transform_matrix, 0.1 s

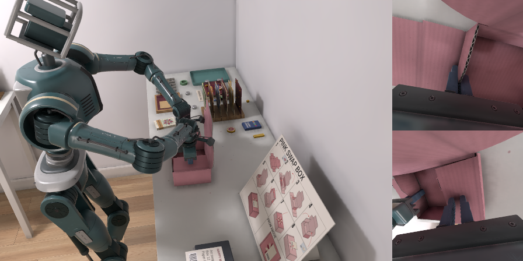R 464 -32 96, 2 31 -95, -3 -95 -31, 12. L 471 147 16, 7 0 -100, -3 -100 0, 3. Base. Camera 393 -1199 1027, 7 82 -56, 99 -12 -6
right matrix: 0.999 -0.031 0.021 0.464 -0.036 -0.951 0.307 -0.032 0.011 -0.308 -0.951 0.096; gripper: 0.012
left matrix: 0.997 -0.032 0.071 0.471 -0.032 -0.999 -0.002 0.147 0.071 0.000 -0.997 0.016; gripper: 0.003
base: 0.000 0.000 0.000

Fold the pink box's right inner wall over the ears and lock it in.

right matrix: 0.999 -0.032 0.016 0.466 -0.034 -0.980 0.198 -0.031 0.009 -0.198 -0.980 0.091
left matrix: 0.997 -0.032 0.071 0.471 -0.032 -0.999 -0.007 0.146 0.071 0.005 -0.997 0.006; gripper: 0.000
